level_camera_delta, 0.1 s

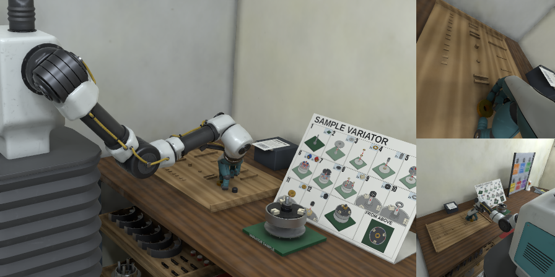R 77 756 1760, -4 100 3, -9 -3 100, 20, tips 17 22 106, 17 70 108, 6 44 74, -10 40 66, -21 39 59. Base. Camera 761, 1 32 95, 100 -4 0

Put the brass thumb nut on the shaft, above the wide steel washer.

R500501500500500500496t500503499i500495498m500500499r500500500l500500499 B500500500
